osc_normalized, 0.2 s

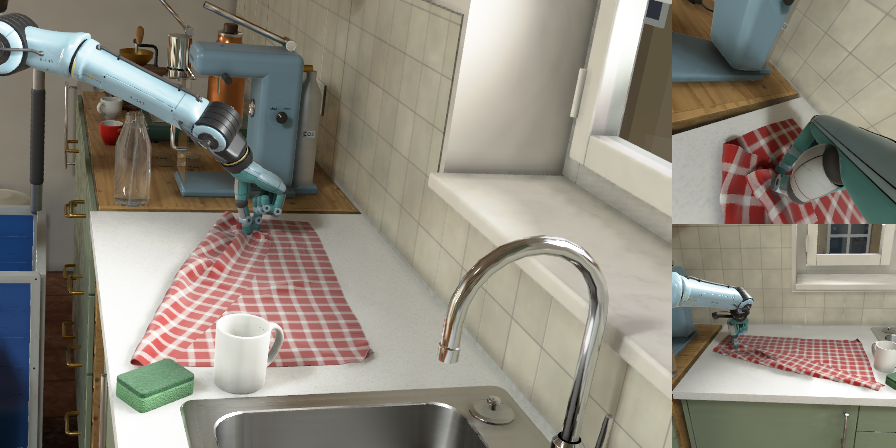R 442 706 20, 0 0 -100, -41 91 0, 0, tips 18 43 149, 20 60 149, 8 52 81, -12 48 72, -25 47 65. Camera 2249 284 711, -89 30 -34, 28 95 11

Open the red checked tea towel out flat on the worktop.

[-0.004, -0.023, 0.122, 0.000, 0.000, 0.000, 1.00, 0.000, 0.000, 0.000, 0.000, 0.000, 0.000, 0.000, 0.000, -0.018, 0.005, 0.006, -0.013, -0.006, 0.005, -0.018]
